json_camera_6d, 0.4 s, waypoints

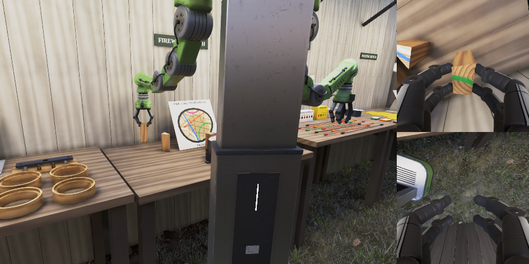R 713 -60 1254, -2 97 24, 89 -9 44, 33, tips 19 -25 147, 18 25 146, -18 25 147, -18 -25 146. L -322 -48 1473, -2 97 25, -99 0 -11, 30, tips 19 23 146, 18 -22 146, -18 -21 146, -18 21 146. Base. Camera 484, 2 -97 -25
{"right": {"position": [0.713, -0.060, 1.254], "rotation": [-0.451, -0.227, 0.863, 0.892, -0.091, 0.443], "gripper": 0.033, "thumb": [0.019, -0.025, 0.147], "index": [0.018, 0.025, 0.146], "middle": [-0.018, 0.025, 0.147], "ring": [-0.018, -0.025, 0.146]}, "left": {"position": [-0.322, -0.048, 1.473], "rotation": [0.105, 0.251, -0.962, -0.994, 0.003, -0.108], "gripper": 0.030, "thumb": [0.019, 0.023, 0.146], "index": [0.018, -0.022, 0.146], "middle": [-0.018, -0.021, 0.146], "ring": [-0.018, 0.021, 0.146]}, "base": [0.000, 0.000, 0.000]}

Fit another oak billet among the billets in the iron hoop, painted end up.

{"right": {"position": [0.713, -0.060, 1.254], "rotation": [-0.451, -0.228, 0.863, 0.892, -0.091, 0.443], "gripper": 0.034, "thumb": [0.019, -0.024, 0.146], "index": [0.018, 0.025, 0.146], "middle": [-0.018, 0.025, 0.147], "ring": [-0.018, -0.025, 0.146]}, "left": {"position": [-0.274, -0.126, 1.440], "rotation": [0.018, 0.243, -0.970, -1.000, -0.020, -0.024], "gripper": 0.015, "thumb": [0.019, 0.008, 0.141], "index": [0.018, -0.001, 0.139], "middle": [-0.018, -0.001, 0.138], "ring": [-0.018, 0.000, 0.138]}, "base": [0.000, 0.000, 0.000]}
